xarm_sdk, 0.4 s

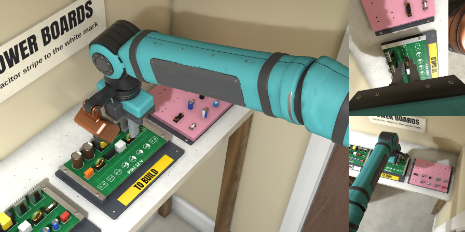R 754 88 50, 1 -8 -100, -99 -14 0, 14. Camera 173 539 873, 48 -48 -73, -68 -73 3
arm.set_servo_cartesian([754.0, 88.0, 49.6, -179.9, -4.5, -82.1])
arm.set_gripper_position(107)

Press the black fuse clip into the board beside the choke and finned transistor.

arm.set_servo_cartesian([746.7, 30.2, 57.1, -180.0, -2.4, -82.0])
